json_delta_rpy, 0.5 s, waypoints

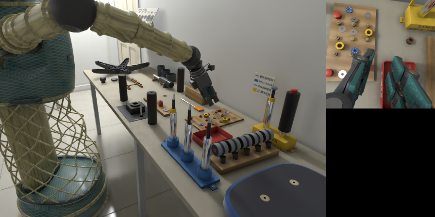R 915 -174 173, 46 16 -87, 32 -95 -1, 31. Base. Camera 755 -1142 561, -6 91 -42, 100 6 0

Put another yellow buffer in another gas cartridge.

{"arm": {"position": {"x": 104.6, "y": 94.8, "z": -102.2}, "rotation": {"roll": -0.4, "pitch": -0.5, "yaw": 0.0}}}
